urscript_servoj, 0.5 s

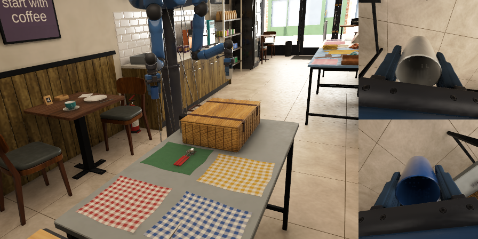R joints 40 -4 115 0 -111 -28, 329 -422 1002, 1 0 -100, 19 98 0, 59. L joints 17 -17 128 0 -111 8, 310 285 1010, 0 0 -100, -42 91 0, 59. Torso joints 845. Base. Camera 1911 -1280 1451, -79 52 -34, 57 82 -7
servoj([0.6910, -0.0685, 2.0108, 0.0016, -1.9370, -0.4968]) # right
rq_move(95) # right
servoj([0.2922, -0.2937, 2.2383, -0.0009, -1.9405, 0.1442]) # left
rq_move(94) # left
set_torso([0.845])
set_base([0.000, 0.000, 0.0000])

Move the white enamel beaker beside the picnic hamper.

servoj([0.6881, -0.0704, 2.0134, 0.0023, -1.9373, -0.4939]) # right
rq_move(102) # right
servoj([0.2957, -0.2923, 2.2370, -0.0003, -1.9412, 0.1410]) # left
rq_move(102) # left
set_base([0.009, -0.109, 0.1490])
